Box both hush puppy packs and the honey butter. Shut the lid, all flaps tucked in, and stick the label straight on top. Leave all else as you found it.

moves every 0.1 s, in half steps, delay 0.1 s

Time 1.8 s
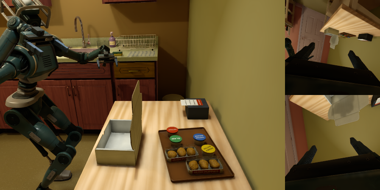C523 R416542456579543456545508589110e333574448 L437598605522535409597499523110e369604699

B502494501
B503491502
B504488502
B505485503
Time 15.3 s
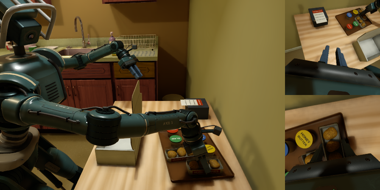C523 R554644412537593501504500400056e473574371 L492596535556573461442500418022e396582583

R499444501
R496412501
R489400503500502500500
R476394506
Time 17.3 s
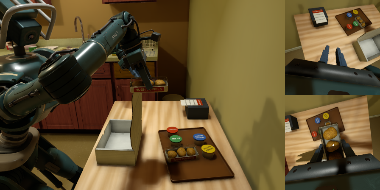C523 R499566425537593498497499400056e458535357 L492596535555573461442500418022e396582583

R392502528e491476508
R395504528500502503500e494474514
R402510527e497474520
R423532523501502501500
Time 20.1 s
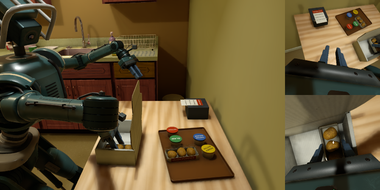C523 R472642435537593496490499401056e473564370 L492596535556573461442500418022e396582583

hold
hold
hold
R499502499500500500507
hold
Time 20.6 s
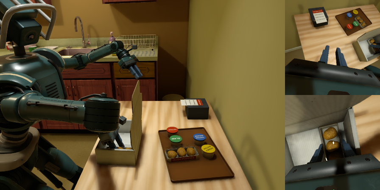C523 R472644435537593496490499401056e473565371 L492596535556573461442500418022e396583583

hold
hold
R500482500
R500452500
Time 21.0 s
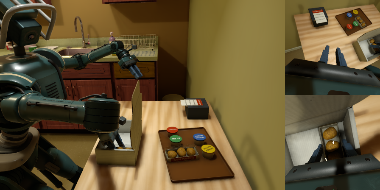C523 R472644435537593496490499401063e473564370 L492596535556573461442500418022e396583583

R499424501
R496410501500498500500e489442486
R490404501500498500505e486436488
R486398502500498500500
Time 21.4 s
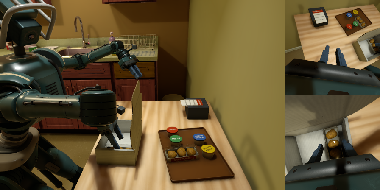C523 R471631435537593496490500400063e471557368 L492596535556573461442500418022e396582583

R484396501499496501500
R484392501499496501500
R486394502499496501500
R484394504500496500500e472442491
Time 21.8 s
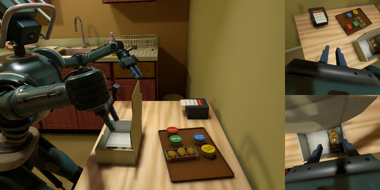C523 R468606435537593497493499400068e466542365 L492596535555573461442500418022e396582583

R484394504500496500500e471444492
R484394501500496500500e470450495
R487396501499496501500e475456496
R491400503e476460498
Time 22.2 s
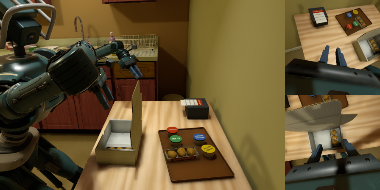C523 R465586436537593498496499400068e461533364 L492596535556573461442500418022e396583583

R507414502500496500500
R531436498500496500500
R562462493501496501500
R589484493
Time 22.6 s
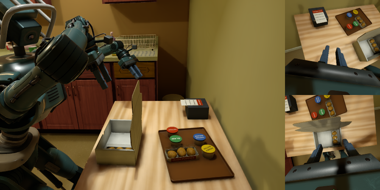C523 R467568436536593499499499400068e457527363 L492596535556573461442500418022e396583583

R605498492500496500500
R608502492e514520500
R608502492499496499500e513516505
R609500490499496499500e515516510
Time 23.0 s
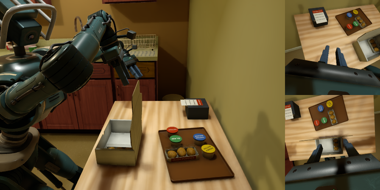C523 R487566435535594500501500400068e460532362 L492596535556573461442500418022e396582583

R609502490500496500500e518518516
R608504492500496500500e518514522
R599514491
R586530495500496497500
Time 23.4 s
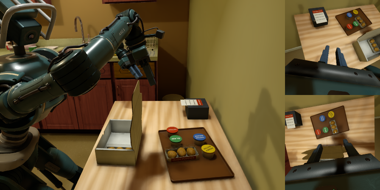C523 R509566432534594501504499400068e463536365 L492596535556573461442500418022e396582583

R568556496500496497500
R548582499501496499500
R533596500500496500500e512542492
R526602498500496500500e510538493
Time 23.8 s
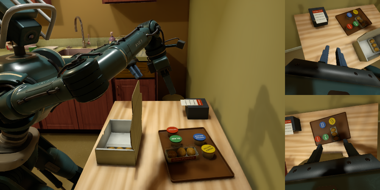C523 R525579432535594502507500400068e468544367 L492596535556573461442500418022e396582583

R524604496500496500500
R523608498500496500500
R524606499500496500500
R524604499500496500500
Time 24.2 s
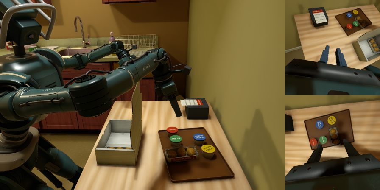C523 R530601431534594503510500401068e470554367 L492596535556573461442500418022e396582583

R524604499501496499500e510544507
R526604498501496499500
R520582498
R507540499500498500500
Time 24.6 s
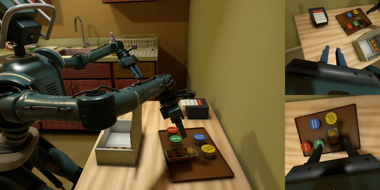C523 R535623431534594504513500401068e472564368 L492596535556573461442500418022e396583583

hold
R499498501
hold
R501518499500500500503
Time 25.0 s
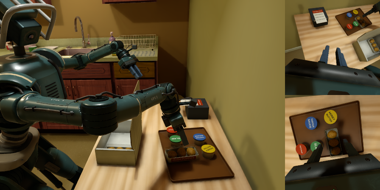C523 R535626431534594505514500401068e472564368 L492596535556573461442500418022e396583583

R501552499
R500570500500500500497
R499560499
R499546499e501516504
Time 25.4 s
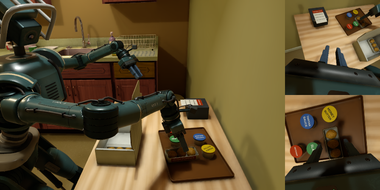C523 R536636431534594505514500401068e472570369 L492596535555573461442500418022e396583583

R500540500500500500497e503512509
R500532500
R500518500500500500497
R500506500
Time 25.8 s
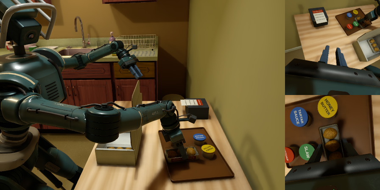C523 R536643431534594505514500401065e473572370 L492596535556573461442500418022e396582583

R500502500500500500497
hold
R500500500500500500497
hold
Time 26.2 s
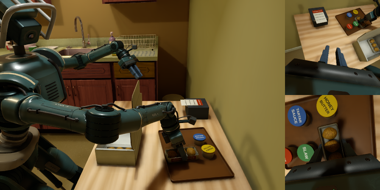C523 R535644431534594505514500401059e473572370 L492596535555573461442500418022e396582583

R500500500500500500497
hold
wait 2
R500472500
R500444500
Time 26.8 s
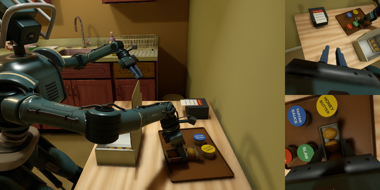C523 R535643431534594505514500401056e473572370 L492596535555573461442500418022e396582583

R500414500500502500500
R496402501
R494394503500504500500e495448491
R490394507500504500500e496448498
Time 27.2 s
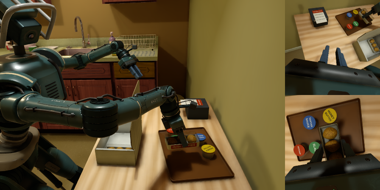C523 R535623431534594504512500401056e472563368 L492596535555573461442500418022e396582583

R484394509500504500500e494448500
R477394511500504500500e494448503
R474394511500504500500
R476396512500504500500
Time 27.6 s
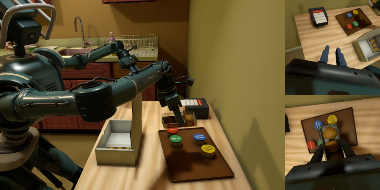C523 R531604432534594503509500400056e471555368 L492596535556573461442500418022e396582583

R474396513500504500500
R474398513
R474398513500504500500e490448518
R471400513500504500500e488446519
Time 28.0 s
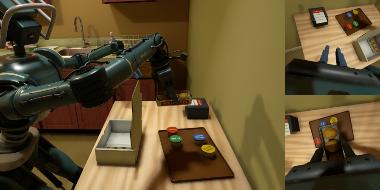C523 R526582435534594502507500400056e469546370 L492596535556573461442500418022e396582583

R458420520499504501500
R443440527500504500500
R427468536500504500500
R413486541500504500500
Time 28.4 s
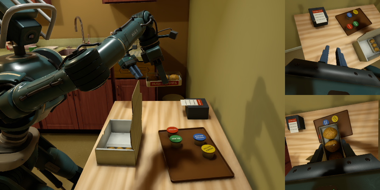C523 R514566441535594501504500400056e467535374 L492596535555573461442500418022e396582583

R405496545500504500500e494478514
R404500547500504500500e492474521
R404500547e494474528
R401500547500504503500e495476532
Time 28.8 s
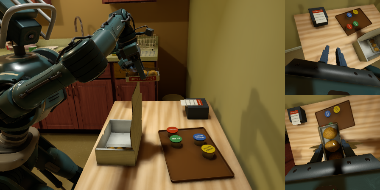C523 R494566450535594500501499400056e465530378 L492596535555573461442500418022e396583583

R401500547501504501500e493474539
R402502548500504500500
R412508544500504500500
R425518538
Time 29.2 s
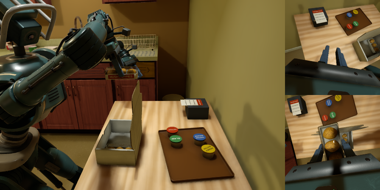C523 R474566460535594498497499400056e464525387 L492596535556573461442500418022e396583583

R448544530501504501500
R473568520
R497590511499504501500
R508602506500504500500e522536512
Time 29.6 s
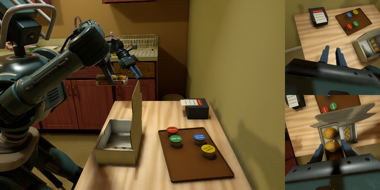C523 R467579464535594497495499400056e466528393 L492596535556573461442500418022e396583583

R514606503500504500500e524540511
R514606503e522544512
R513606505501504501500e522548515
R513608505
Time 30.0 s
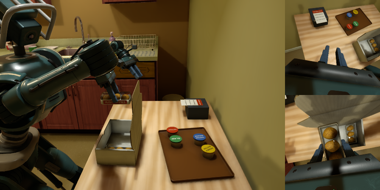C523 R469602465534594496492499400056e471537396 L492596535555573461442500418022e396583583

R514606503500504500500
R511598503
R507562502500502500500
R503522500
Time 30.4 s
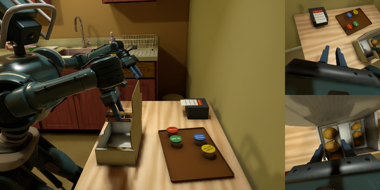C523 R472620466534594495490499400056e474546399 L492596535555573461442500418022e396582583

R500500500
hold
hold
hold
R513516499
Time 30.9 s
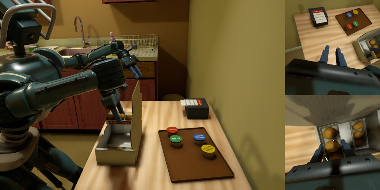C523 R472621466534594496490499401056e475548399 L492596535556573461442500418022e396582583

R524538499500502497500
R520558501e505528511
R507566502500500500500e505532514
R500568500e505536514
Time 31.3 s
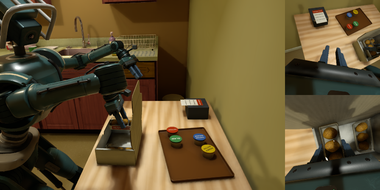C523 R475632466535594495489499401056e476553401 L492596535556573461442500418022e396583583

R499562499e505536509
R499550499e503532511
R500540500e501522510
R500522500e501512501
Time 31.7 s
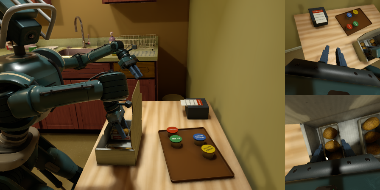C523 R475643466535594495489499401056e476560403 L492596535555573461442500418022e396582583

Re500504503
hold
hold
R500500500500500500507
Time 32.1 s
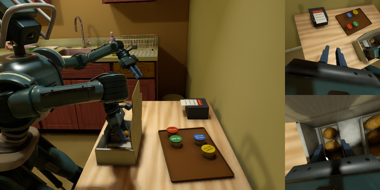C523 R475644466535594495489499401056e476560403 L492596535556573461442500418022e396582583

hold
hold
hold
R500494500
R500468500
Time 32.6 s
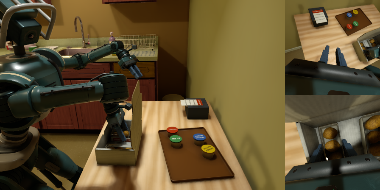C523 R475644466535594496489499401063e476560403 L492596535555573461442500418022e396582583

R500438500
R497416500500498500500
R493408501500496500506
R496400498500494500500e486438480
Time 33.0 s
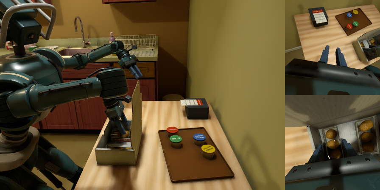C523 R475633466535594496490499401063e476554401 L492596535556573461442500418022e396582583

R499394496499492499500
R502392493500492497500
R505392490501492499500
R506394489500492500500
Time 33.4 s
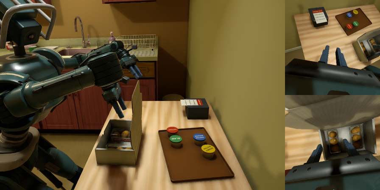C523 R474611465536593498495500400069e473542395 L492596535556573461442500418022e396582583

R506394489499494499500
R506392489499494499500e475452474
R507392490500492500500e474454475
R513400488500492500500e477464475
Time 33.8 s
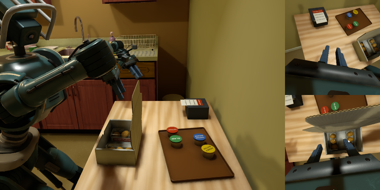C523 R476586462537593500501500400069e467530387 L492596535556573461442500418022e396583583

R522412485500492497500e481474477
R543436479500492497500e489490471
R564460472500492500500e498506469
R586482463500492500500e504518463
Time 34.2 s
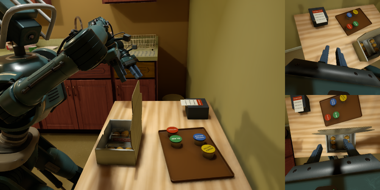C523 R480570460537593502507500400069e464527383 L492596535556573461442500418022e396583583

R596498459500494497500
R599504459500494497500
R597508460500492497500
R592524463500492497500
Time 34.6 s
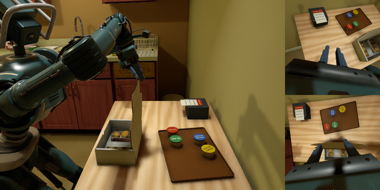C523 R502568451537593505513500401069e466533375 L492596535556573461442500418022e396582583

R583542466500492497500
R574560471500492497500e509536483
R569574474500492497500e509540483
R564582475500492497500e512544486
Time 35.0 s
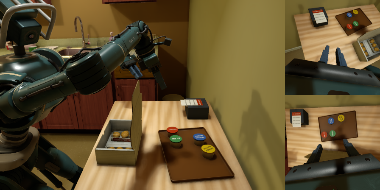C523 R517576444538592507518500402069e468539372 L492596535556573461442500418022e396582583

R563584473500492500500e512546489
R562584475501492499500e512548492
R562584475500492497500e510546496
R563584473500492497500e510546499
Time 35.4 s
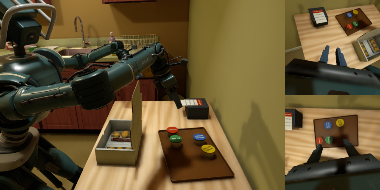C523 R532596439538592510524501403069e471551370 L492596535556573461442500418022e396583583

R563582473501494499500e511546506
R563584473501494499500e512544513
R563584476500492497500
R563584476500492497500
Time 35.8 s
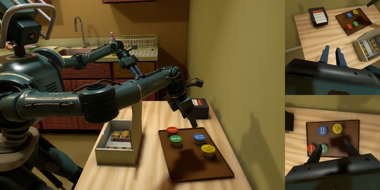C523 R546613433539591512529501404069e473561372 L492596535556573461442500418022e396583583

R557578476500492497500
R536550485
R513516496
hold
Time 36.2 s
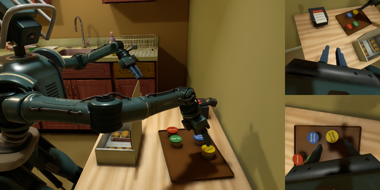C523 R555627429539591514534500406069e474568376 L492596535555573461442500418022e396583583

hold
hold
hold
R515534505
R529566511500500500497
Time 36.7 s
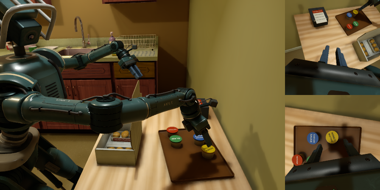C523 R556627429540591514534500406069e475569377 L492596535556573461442500418022e396583583

R528570512
R522552509500500500500
R518540505500500500497
R517538506
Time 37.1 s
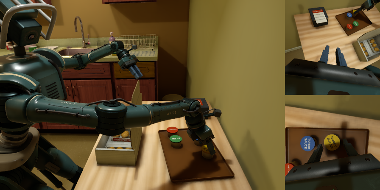C523 R561639431539591514534500406066e476575385 L492596535555573461442500418022e396583583

R511524503500500500497
R504510502
R501502501500500500497
hold
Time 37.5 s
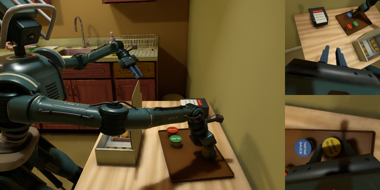C523 R563644432539591515534501406057e476579391 L492596535556573461442500418022e396583583

R500500500500500500497
hold
R501500499499500499497
hold
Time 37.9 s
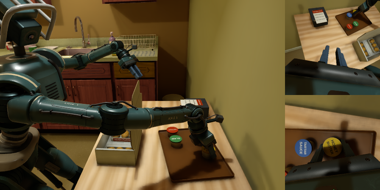C523 R563644432539591515534501406054e476579391 L492596535556573461442500418022e396583583

R500494500500500500500
R497472500
R497442500e503462480
R487416504500492500500
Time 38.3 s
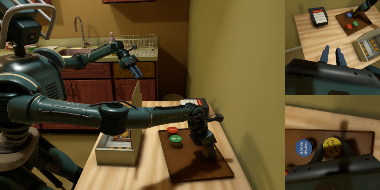C523 R563640432539591514534500406053e476576389 L492596535555573461442500418022e396583583

R476404506500486500500
R454404510500482500500
R436408514500482500500
R427412516500482500500e482446440
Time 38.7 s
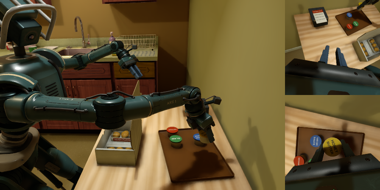C523 R556621434538591518543500410053e475565377 L492596535555573461442500418022e396583583

R427414516501482501500
R426414515501482501500
R426414515500482500500
R427416516500482500500
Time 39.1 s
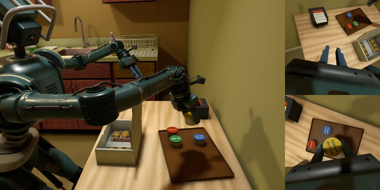C523 R540603437535591523554500416053e470556367 L492596535555573461442500418022e397583583

R426414518500482503500
R426414518500480503500e482462478
R427414516501480501500e482460481
R426416518500482500500e483460488
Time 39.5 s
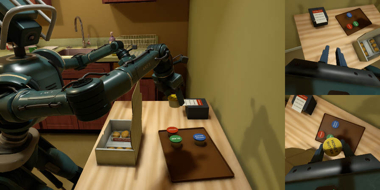C523 R525585440532591527565500424053e467548362 L492596535556573461442500418022e396582583

R425422516499482501500
R416434519500482500500
R408452519501482501500
R399474521501482501500
